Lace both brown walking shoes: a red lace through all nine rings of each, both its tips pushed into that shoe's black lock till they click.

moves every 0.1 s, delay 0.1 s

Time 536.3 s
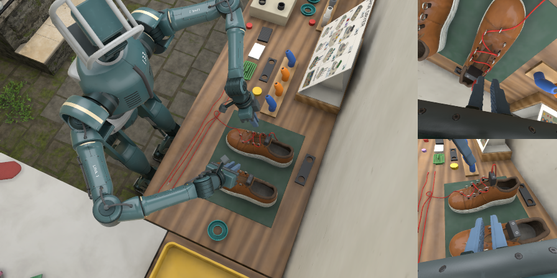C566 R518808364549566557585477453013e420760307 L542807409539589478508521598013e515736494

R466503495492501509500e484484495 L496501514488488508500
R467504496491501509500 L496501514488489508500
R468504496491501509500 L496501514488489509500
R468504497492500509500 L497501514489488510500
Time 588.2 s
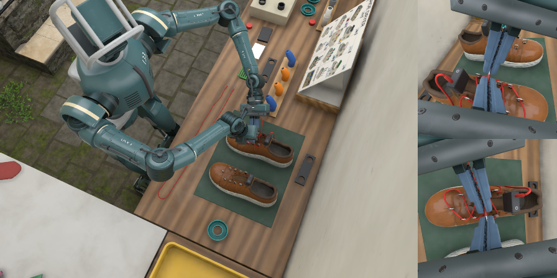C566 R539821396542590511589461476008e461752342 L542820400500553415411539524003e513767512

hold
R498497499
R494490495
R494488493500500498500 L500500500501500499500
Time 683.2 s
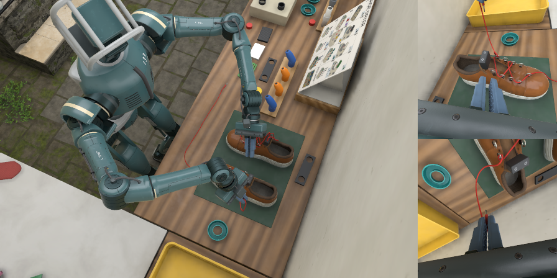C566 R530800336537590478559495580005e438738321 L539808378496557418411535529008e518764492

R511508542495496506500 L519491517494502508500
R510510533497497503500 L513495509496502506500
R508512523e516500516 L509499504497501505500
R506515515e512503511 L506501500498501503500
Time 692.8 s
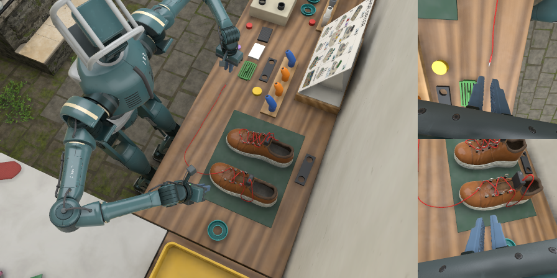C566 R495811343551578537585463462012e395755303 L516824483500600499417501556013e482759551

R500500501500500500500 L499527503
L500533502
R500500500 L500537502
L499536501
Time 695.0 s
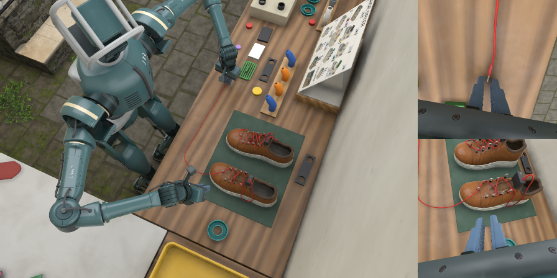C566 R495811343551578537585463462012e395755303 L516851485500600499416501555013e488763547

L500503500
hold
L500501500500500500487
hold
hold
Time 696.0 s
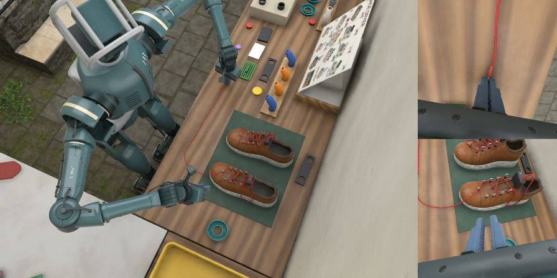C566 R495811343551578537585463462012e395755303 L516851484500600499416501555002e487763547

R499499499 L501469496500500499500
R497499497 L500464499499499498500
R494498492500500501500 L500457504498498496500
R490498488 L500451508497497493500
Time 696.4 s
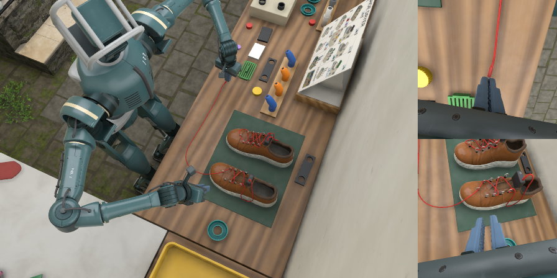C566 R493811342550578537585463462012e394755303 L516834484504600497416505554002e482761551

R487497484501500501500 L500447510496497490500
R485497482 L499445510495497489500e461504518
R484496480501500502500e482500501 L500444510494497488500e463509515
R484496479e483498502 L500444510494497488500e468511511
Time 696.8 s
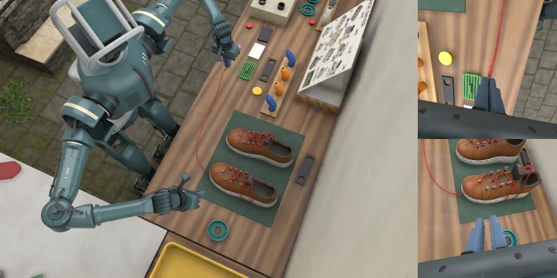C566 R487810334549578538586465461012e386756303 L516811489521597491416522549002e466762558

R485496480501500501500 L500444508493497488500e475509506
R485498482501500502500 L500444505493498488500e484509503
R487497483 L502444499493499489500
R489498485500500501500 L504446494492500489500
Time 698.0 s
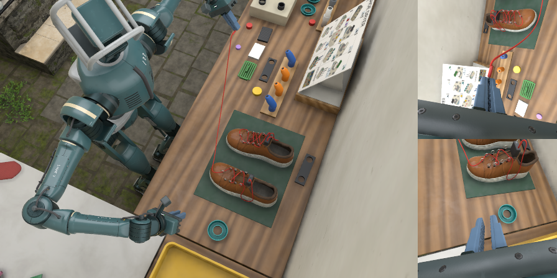C566 R472806315546580540587470461012e373758306 L523742470562566456442575530002e479753552

R491498489500500501500 L506459463491503493500e524475481
R491498488500500501500 L503462463492503495500e523475479
R490498487500500501500 L500466462494504498500e522473476
R490497487500500501500 L496468461495504500500
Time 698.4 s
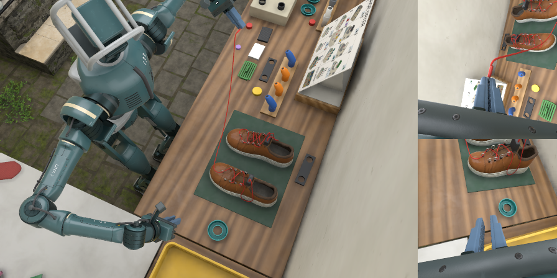C566 R469805310545580540587471461012e371758306 L525727456564556447448582524002e489741543

R489497487501500501500 L492469458495505501500
R489498486501500502500 L489469455496505501500
R489498486 L487471452497506502500
R490498486500500501500 L485474451497506503500
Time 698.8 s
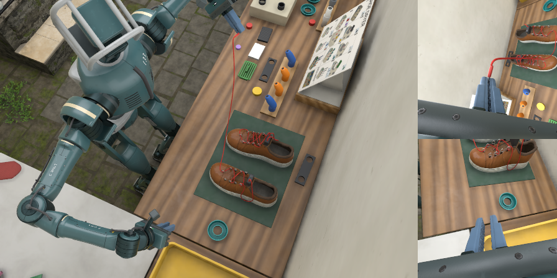C566 R464804305543581541588473460012e369759307 L521713438559554440448582523002e498728528

R490498487 L484477450497506504500e508471461
R491498489500500501500 L483478449497506504500
R492498491 L482482448498506505500
R494499492 L482487447498506505500
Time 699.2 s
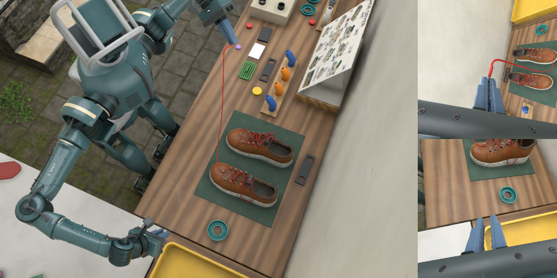C566 R460803299542581541588474460012e368759307 L513703413548556432444579526002e501716509

R497499495 L482492447497505505500
R498499498 L482496447497504504500
R499500499 L482499447498504504500
L482501446498504505500e494488457
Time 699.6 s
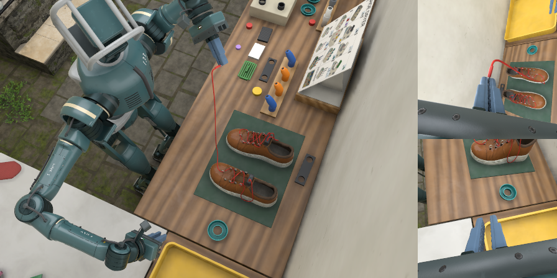C566 R459803298542581540588474460012e368759307 L505701390539557428441575528002e501710490

L482501445498503505500
L482501450498502504500
L488501469
L496501490499501500500
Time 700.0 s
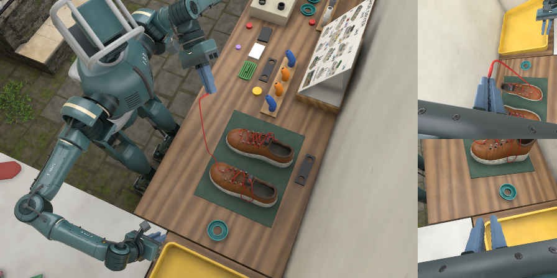C566 R459803297542581541588475460012e368759307 L498701370533558426437572529002e497707474

hold
hold
hold
hold
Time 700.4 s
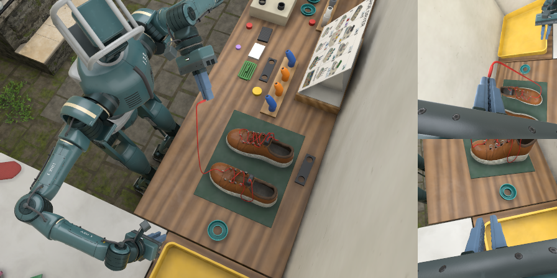C566 R459803297542581541588474460012e368759307 L498701370533558425437573528002e498707474

hold
hold
hold
L499500496
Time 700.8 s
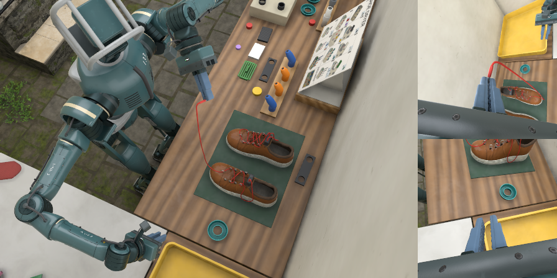C566 R459803297542581541588474460012e368759307 L498701370533558425437573529002e498707474

L492501477500501502500
L484502457499502504500
L480504447499503505500
L481505448499503505500
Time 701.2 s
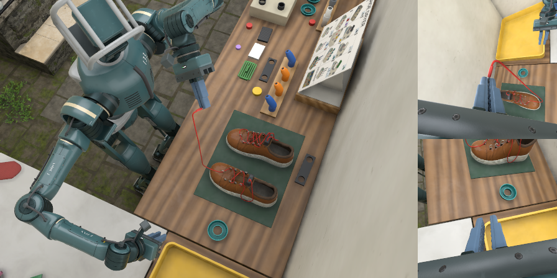C566 R459803297542581540588475460012e368759307 L492702355527559424434569530002e493707460

L484505458499503505500
L488506469499503506500
L492512481500503506500
L496520490501502506500
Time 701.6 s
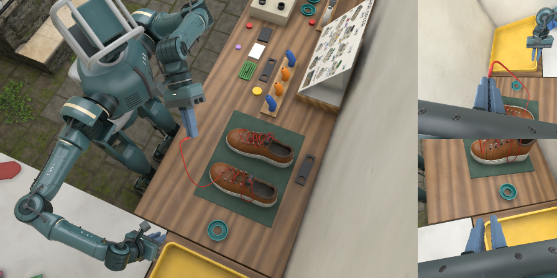C566 R459803297542581540588474460012e368759307 L487705341520561423430564533002e487710447

L498534495502501506500
L498547497503500507500
L498555497504499508500
L498557498505499507500
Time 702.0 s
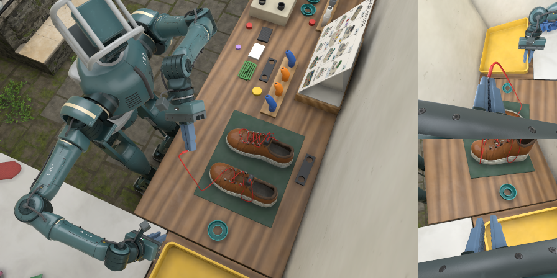C566 R459803297542581541588474460012e368759307 L486724339512566426424554535002e494717447

L499557499505499507500
L499557499505499507500
L499558500505499507500
R501500501 L499558500505499507500
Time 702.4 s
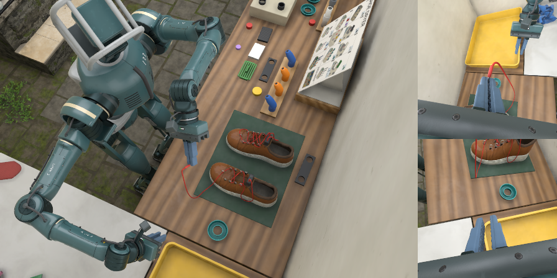C566 R459803297542581541588474460012e368759307 L486746338507571430419545538002e501727447

R503501502 L501557501505499507500
R506502504 L503557502506500508500
R509504507 L504557503506500508500
R512505510499500499500 L506557504506499508500e508527500
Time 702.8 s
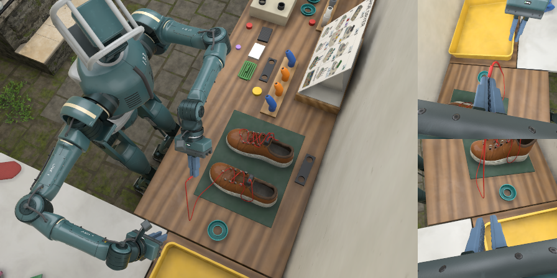C566 R460803299542581540588474460012e369759307 L486771339499577436414532540002e505740446

R514506513499500498500 L507556505506499508500
R516507515499500498500 L508554507507499507500
R518508517499500498500 L509548508508499506500
R519507520499500497500 L509539509509499504500
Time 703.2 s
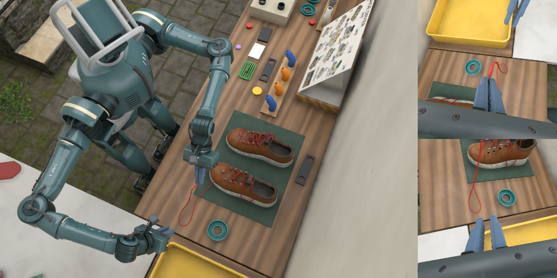C566 R468807305544581539587471461012e372758306 L490797341491583445410517541002e507751446

R520507525500500496500 L509529511511499502500
R521506531500500495500 L510520514514499500500
R523505538501501494500 L510515518517499498500
R524505543502501493500 L510512521519499498500
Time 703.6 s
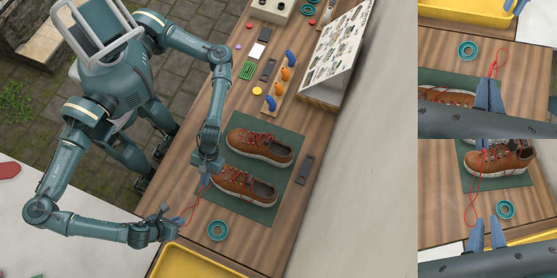C566 R477810319550577539585465460012e375758305 L494807347491592463410508542002e506753443

R524505546502500492500 L510509523519499498500
R524505548501500491500 L510508524519500497500
R523505549502501491500 L510507525520500497500
R523505549502501492500 L510507525520499497500
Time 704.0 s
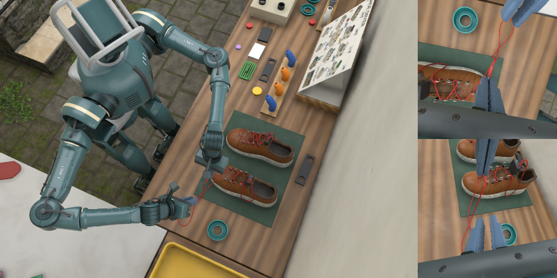C566 R486812337558571540581457459012e382759304 L498810356494599487410500543002e502752438

R523507548502501492500 L510508524519499498500
R522508546502500492500 L510509524517500498500
R517509538501500494500e534490500 L509510522513500498500e496501495
R513509529501500496500 L507512518509500498500e500505498
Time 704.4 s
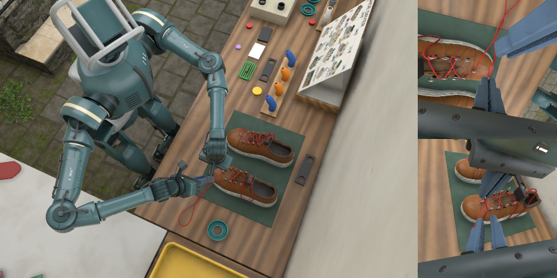C566 R496815359566562542575449457012e396759303 L503815368497599515409491541002e499752434

R509511518 L505514512505500499500e502508502
R504515510 L503515508e504508503
R502510503 L502510504e503503504
hold
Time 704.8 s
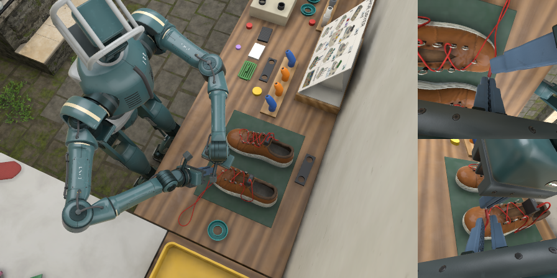C566 R499820364567560543574448457012e402760303 L504820371498598519409490540002e500755435

hold
hold
R503503503499500500500
R506506505497500500500
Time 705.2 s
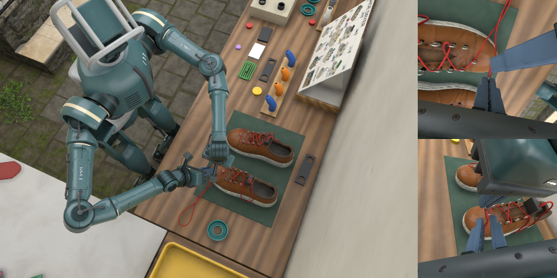C566 R499820364567560543574448457012e403760303 L504820372498598519409490541002e500755435

R508507506
R507507505
R504504503
R502501500
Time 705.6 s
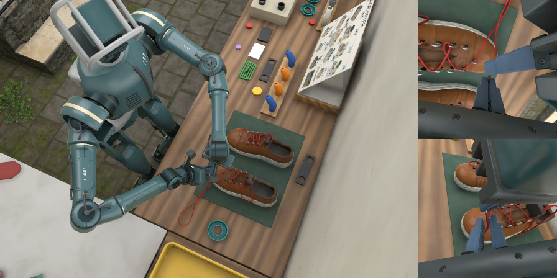C566 R502823367567562541574447458012e407763304 L504820371498598519409490541002e500755435

hold
R500500500
hold
R500500500500500500488
hold
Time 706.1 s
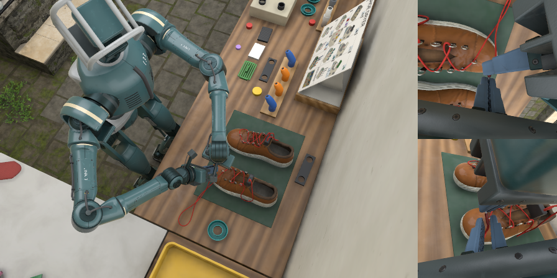C566 R502823367567561541574447458012e407763304 L504820371498598519409490541002e500755435

hold
hold
hold
hold
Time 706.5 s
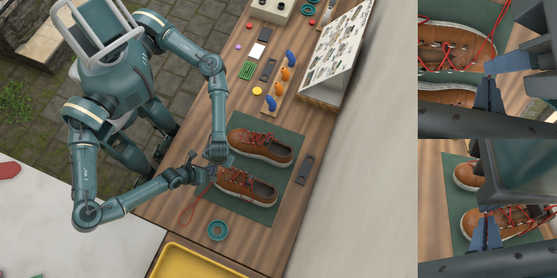C566 R502823367567561541574447458005e407763304 L504820371498598519409490541002e500755435

hold
hold
hold
hold
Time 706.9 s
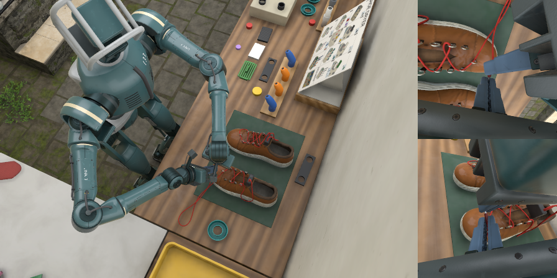C566 R502823367567561541574447458005e407763304 L504820371498598519409490541002e500755435

hold
hold
hold
L500500500500500500510
L500500500500500500507
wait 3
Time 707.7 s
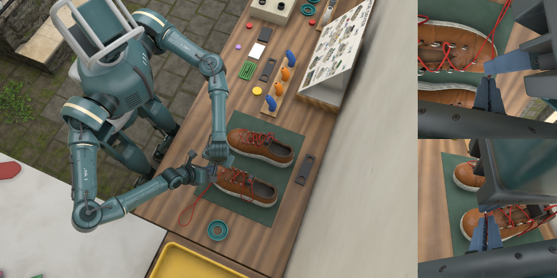C566 R502823367567561541574447458005e407763304 L504820371498598519409490541002e500755435

hold
L500499500
R500500500 L502493501
L504487502
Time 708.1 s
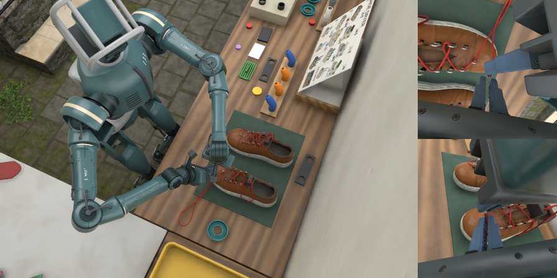C566 R502823367567562541574447458005e407763304 L504820372498598519409490541008e500754435

R502502498502499502500e508488501 L506490499497499502500
R504504493505498505500e512478502 L507498494494498504500e504500504
R507504491506498505500e512481503 L508502491492498505500e505505505
R509504489506499506500 L508503489490498506500
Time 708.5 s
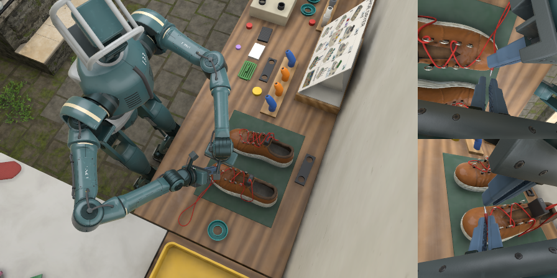C566 R503824365564562545577452457005e411757305 L507817370494599513409489540008e502754437

R510506486507499508500 L509503487488498508500
R510506485509498509500 L511503484486497509500
R510508484510498509500 L511504483483497509500
R510508484509498509500 L510505484480497509500
